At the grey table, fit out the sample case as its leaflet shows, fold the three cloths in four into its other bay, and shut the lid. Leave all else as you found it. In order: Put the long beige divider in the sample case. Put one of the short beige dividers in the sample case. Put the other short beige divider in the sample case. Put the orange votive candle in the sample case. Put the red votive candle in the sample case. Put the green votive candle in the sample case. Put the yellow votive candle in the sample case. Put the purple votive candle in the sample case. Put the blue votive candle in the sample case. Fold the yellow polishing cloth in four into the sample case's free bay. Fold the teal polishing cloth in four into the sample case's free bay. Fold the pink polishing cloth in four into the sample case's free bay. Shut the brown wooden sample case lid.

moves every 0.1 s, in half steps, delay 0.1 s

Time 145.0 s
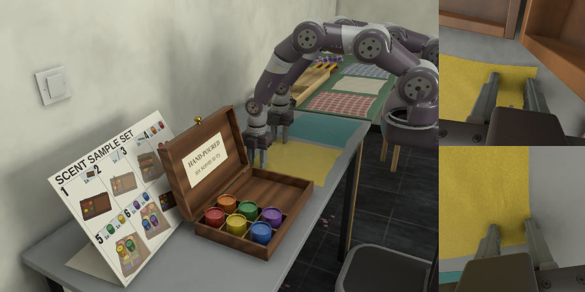C526 R549664577500600500414500552036e599558573 L522664529500600500414500552036e561549515

R502502500500500500490 L502502500500500500490
R504502501500500500494 L504502501500500500494
hold
R504502501500500500493 L504502499500500500493
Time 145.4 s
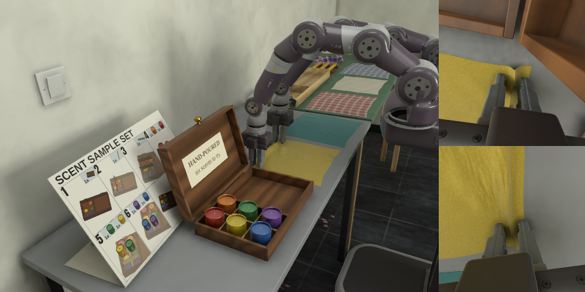C526 R549664577501600500414500552020e599558573 L522664530500600499414500552020e561549515

hold
hold
R504502501500500500495 L502502500500500500495
hold
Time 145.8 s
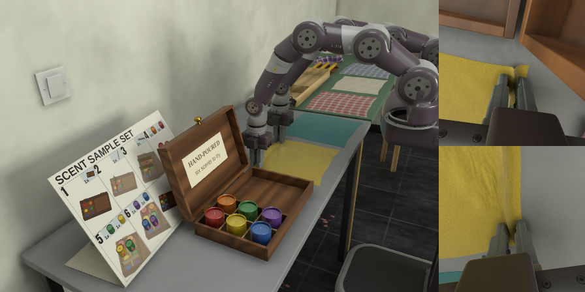C526 R549664577500600500414500552007e599557573 L522664530500600500414500552007e561549515

hold
R502502500500500500495 L502502500500500500495
hold
L504502499
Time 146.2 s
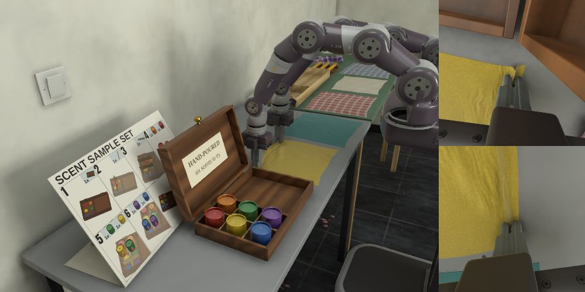C526 R549664577500600500414500552002e599557573 L522664530500600500414500551002e561549515

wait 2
R513474495 L511474494
R523450489 L521448488
R528440486 L528440484
R532448482 L534448483
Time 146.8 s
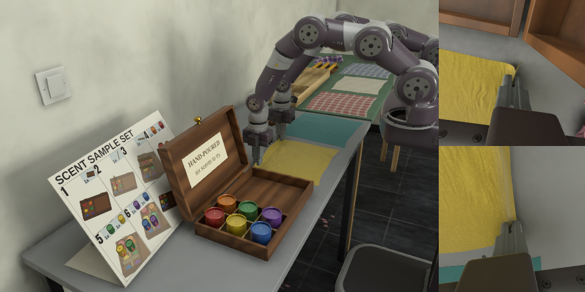C526 R552658575500600500414500552002e602549572 L525657528500600500414500552002e564541513

R534456483 L534456483
R535460481 L533460480
R537464479 L535464479
R540466478 L540466478
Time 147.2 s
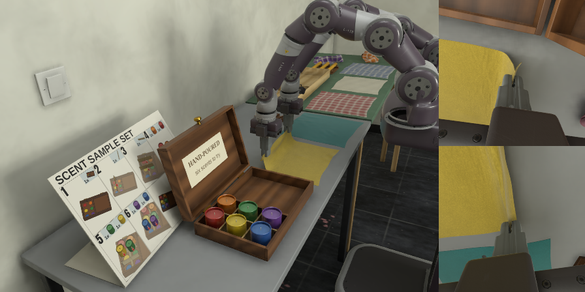C526 R558649571500600500414500552002e607539569 L531648524500600500414500551002e570532510

R542470478 L542470476
R542476478 L542476476
R542486478 L542486476
R542496476498500500500 L542496476
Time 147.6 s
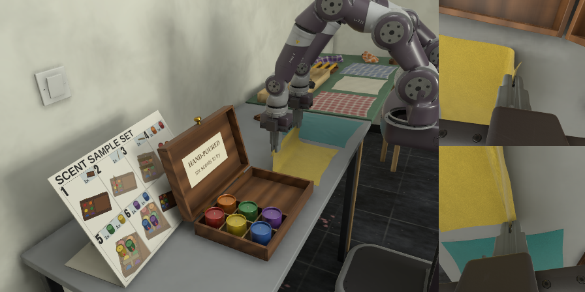C526 R567643567500600501414500552002e612531566 L540643519500600500414500552002e575526506

R542506476 L540506476
R542514478 L542512476
R540520478 L540518476
R540524478 L540522478
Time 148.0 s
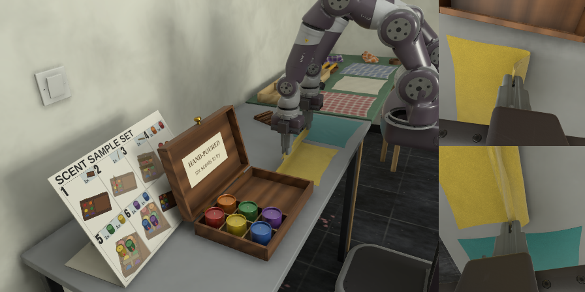C526 R575645562500600500414500552002e614529563 L548645514500600500414500552002e577524504

R537524479 L538526477
R535526481 L535526479
R533530480 L533528480
R532534482 L530532482
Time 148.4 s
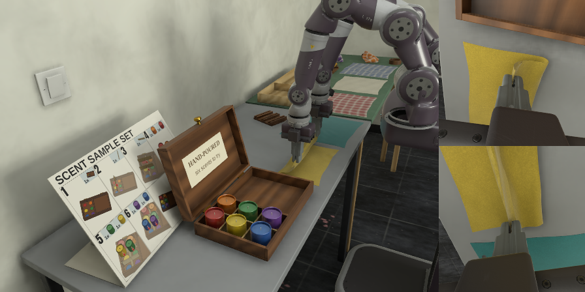C526 R581650558500600500414500552002e614530561 L555650510500600500414500552002e576526504

R528540486 L528542484
R523544489 L523544487
R516530493 L516530493
hold
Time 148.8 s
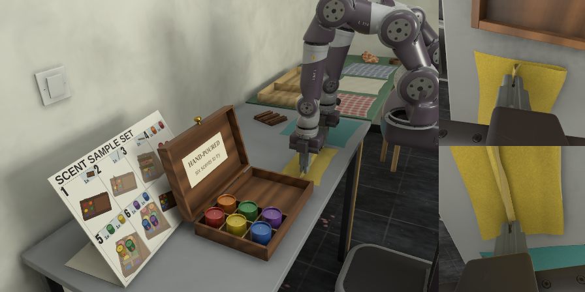C526 R587660554500600500414500552002e610536558 L561659507501600500414501552002e572533504

hold
hold
R507500497 L507500495
R513502495500498500518 L512502492500500500518
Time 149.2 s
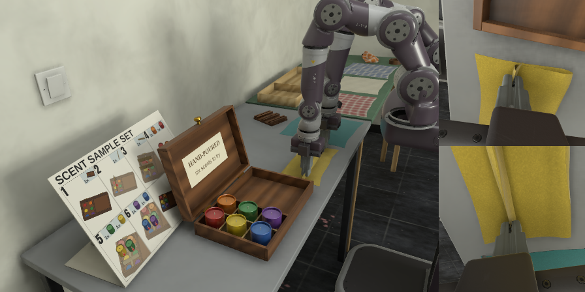C526 R587660554500600500414500552002e610536558 L561660507500600500414500552002e572533504

R518502492e499500496 L517502489e514502493
R521500490500500500533e500496490 L521498490500500502530e523502491
R523498489 L523496489e522498492
R523494487500500500508e503498495 L523494487498500500508e521496490
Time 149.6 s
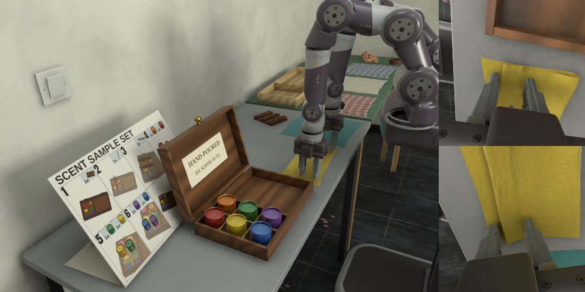C526 R591661552500600500414500551040e611536555 L564660504500600500414500552040e575533502

R526490485 L525490487e521492490
R526484485 L525484487
R525476487 L525474487
R521464490 L521464488
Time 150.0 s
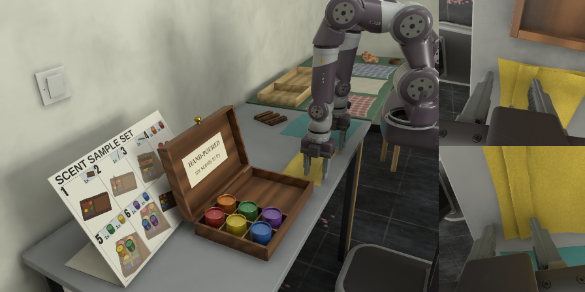C526 R595659550501600500414500551048e613533553 L569658502500600499414500552048e579532500

R509452496500504500500 L511450494
R497448503500508500500 L498444502500504500500
R494464509500520500500e519478508 L485454501500514500500e488456499
R494486511500530500500e509492506 L478470497500526500500e482472498
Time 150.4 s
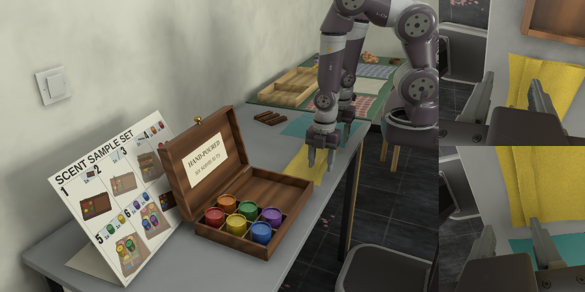C526 R597650549500600500416500554048e619526554 L570649501500600500415500552048e582523499

R492496509500534500500e498502508 L475482495500534500500e489486494
R492498509498536500500e498502508 L475488495500536500500e500496492
R494496509500536500500e496502507 L475490495500536500500
R496496509500536500500e499500506 L475490495500534500500
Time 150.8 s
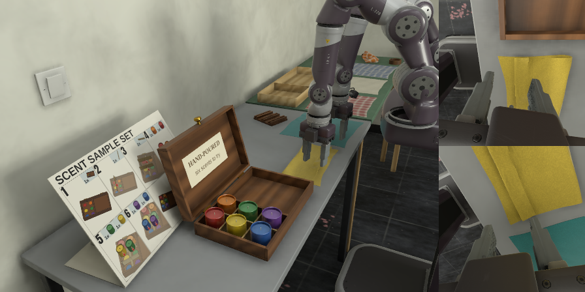C526 R595648550500600500430500572048e619525555 L565645500500600500428500570048e580519497

R494496509500536500500e497500505 L475490495498534500500
R494498509500538500500e496500507 L475490495498536500500
R494496509500538502500e497498505 L475490495500536502500e498498498
R494496509500536502500 L477490493500534502500
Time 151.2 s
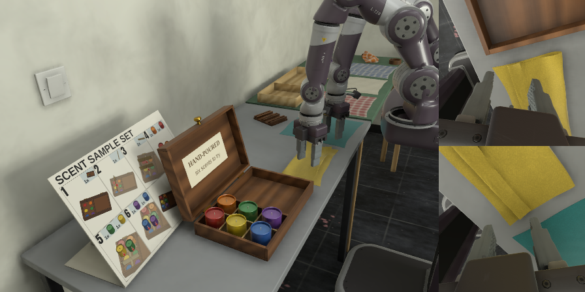C526 R593648552501600500452500588048e619525557 L559643498500600499449501586048e579518496

R494496509500536500500 L477490493500534500500
R494496509500536500500 L475490495500536500500
R494496509500536500500 L475492495500536500500
R496498509500536500497 L477492493500534500500
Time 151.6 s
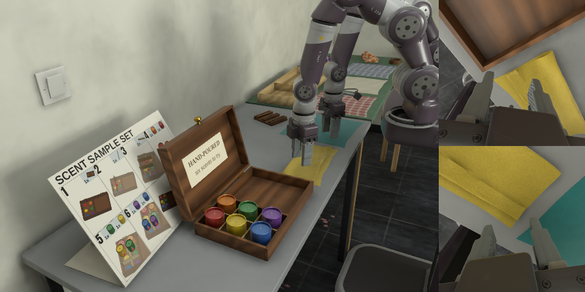C526 R591647554500600500481500598048e618525558 L553641497500600500475500597048e578518494

R496498509500536500500 L477490493500534502500
R494496509500536500500 L477490495500534502500
R494496509500536502500 L478490495500530500500
R494496509500536502500 L480492496500526500500
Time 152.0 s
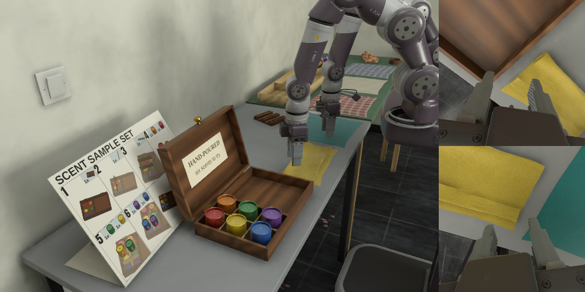C526 R590647556501600500504500600045e618525559 L548640495500600500497500600048e577518493

R494496509500536500500 L486494497500522500500
R494496509500536500500 L488494497500518502500
R496498507500532500500 L492494498500514502500
R497498505500528500500 L494496499500510500500
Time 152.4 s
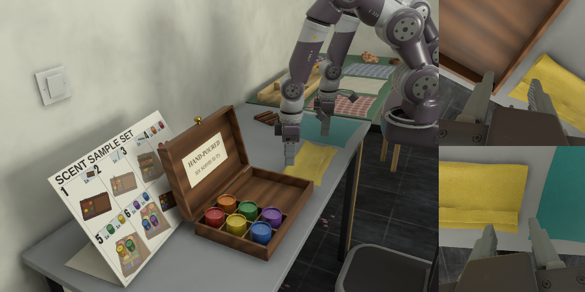C526 R588646558500600500533500594045e618525561 L544639494500600500515500599048e576519492

R497496505500524500500 L498496500500506500500
R497496505500520502500
R499498504500514502500
R500498502500510500500
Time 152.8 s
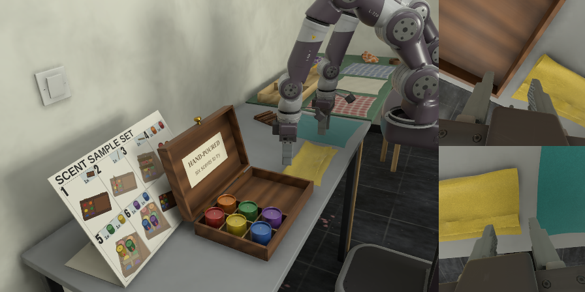C526 R587646559500600500548500588045e617525562 L543638494500600500519500598048e576519492

R500498502500506500500
hold
hold
hold
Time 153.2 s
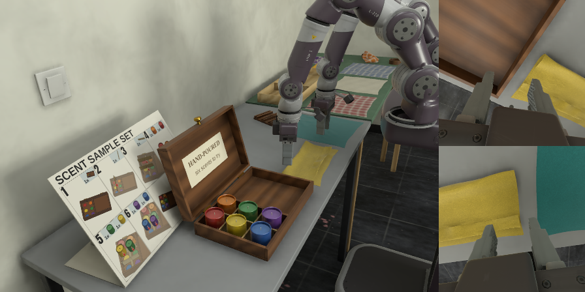C526 R586646559500600500551500586045e617525562 L543638494500600500519500598048e576519492

R504500501500494500500 L505500503500494500500
R504502499500486500496 L509502504500486500496
R502504498500478500500 L513504507500478500500
R502506498500472500500 L516504510500470500496
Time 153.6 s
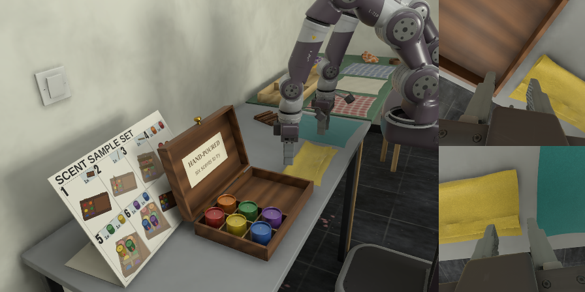C526 R587646559500600500546500589041e617526562 L544639495500600500512500599044e576519492

R502508498500468500500 L518504510500466500500
R503508497500464500495 L520504511500464500496
R503508497500464500500 L520506512500462500500
R505510497500464500497 L520506512500462500496
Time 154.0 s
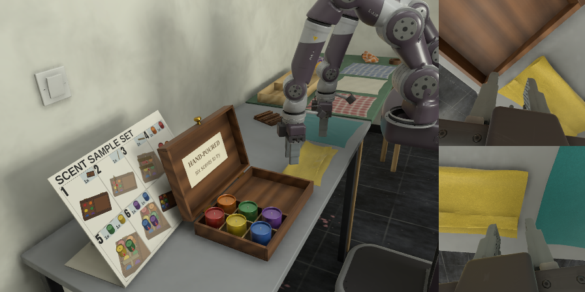C526 R586649558500600500520500598036e616527561 L548641497500600500484500599036e577519494

R505510497500464500500 L520506512500464500500
R503508497500464502500 L520506511500464500496
R500508498500464502500 L520506511500464500500
R502508498500464500495 L520506512500462500496
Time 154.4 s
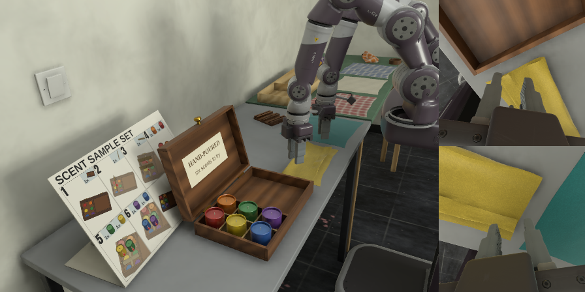C526 R587651557500600500497500600033e615529561 L551642499500600499461500592028e577519495

R502508498500462500500 L520506512500462500500
R503508497500464500497 L520506512500462500496
R503508497500464500500 L520506511502464500500
R505508497500464500497 L520506511502464500496
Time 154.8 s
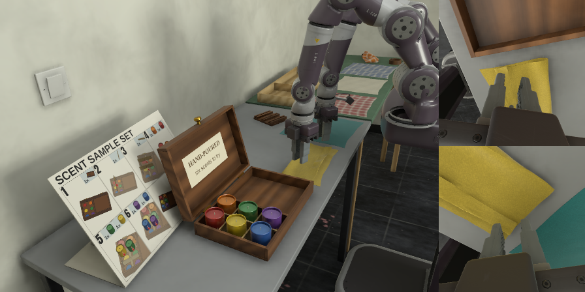C526 R587653557500600500470501595025e614530560 L555644502500600499437501578020e577520498

R505508497500464500500 L520506512500464500500
R502508498502464502500 L520508512500464500497
R500508498502464502500 L518520512500468500500
R502508498500464500495 L516534512500474500500
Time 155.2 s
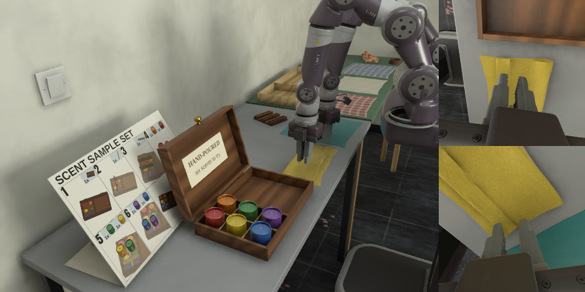C526 R587655556500600500443500582022e613532559 L559647504500600499418501557013e577522500

R503510497500464500500 L512544511500486500500
R502510498500466500500 L510548510
R502508498500468500500 L507540508
R502506498500472500497 L505528503500500502500
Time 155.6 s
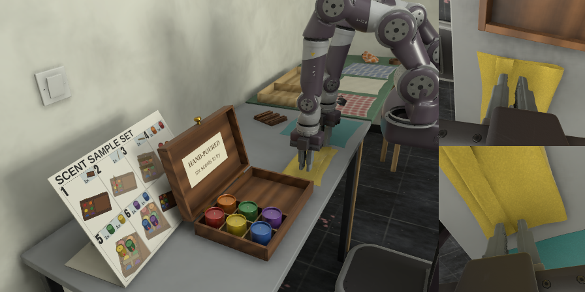C526 R587657556500600500426500567017e612534559 L561656506501600499414501552013e572528503

R505504497500476500500 L504514501
R505502497500480500500
R502502498500486500500
R502502500500490502500
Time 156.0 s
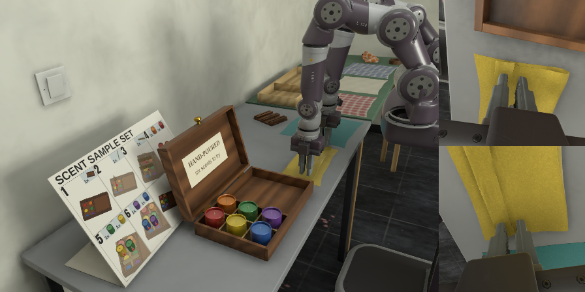C526 R587658555501600500416501554014e611535558 L561658506500600499414500552013e572532504

L502498502500500500500
R502498500500498500500
R502498500
hold
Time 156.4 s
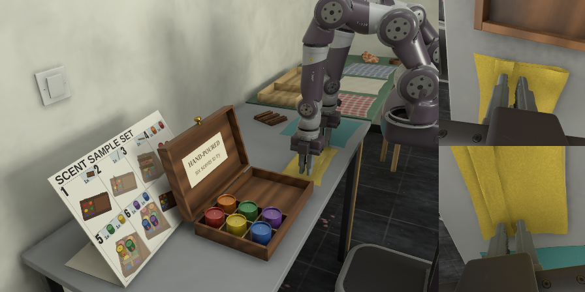C526 R587658555501600500414500551014e611535558 L561658507500600499414500551013e572532504

R502500500
R500506500 L500504500
R500512502 L498512500
R500516502 L498514500
R499516504 L498514500
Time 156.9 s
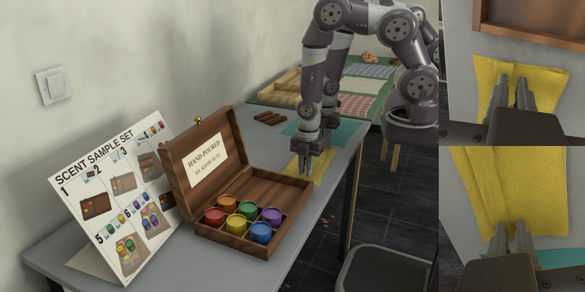C526 R587660555501600500414500551014e610536558 L560660507500600499414500551013e571533504

R500514502 L498512502
R500512502 L500510502
R500508502 L500508500
R502506502 L500506500
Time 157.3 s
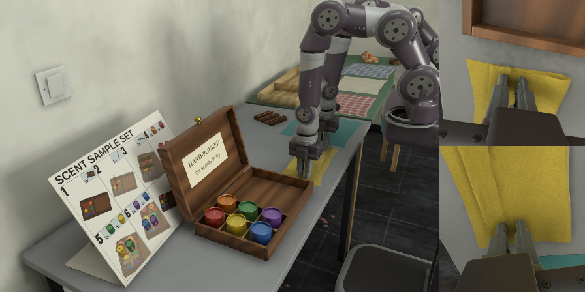C526 R586664556501600500414501551014e608539558 L559663507500600499414500551013e570537504

R502504500500500500497
R502504500500500500508
hold
hold
